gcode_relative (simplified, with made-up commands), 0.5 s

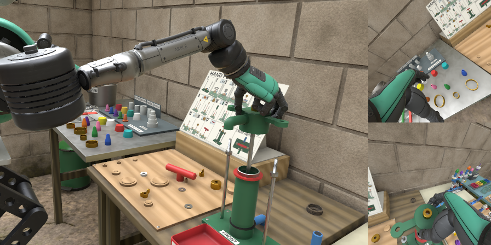R 539 -489 331, 33 32 -89, 71 -71 0, 61, tips 15 8 124, 24 85 125, 6 84 125, -10 42 57, -22 41 52. L 384 349 242, 0 0 -100, -100 0 0, 96, tips 15 12 123, 21 -106 124, 4 -106 125, -12 -107 122, -28 -104 102. Camera -24 -956 501, 58 77 -27, 81 -59 6

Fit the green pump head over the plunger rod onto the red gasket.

T1 G91 G1 X1.2 Y0.0 Z-58.3 A0.0 B0.0 C0.0 S46.6
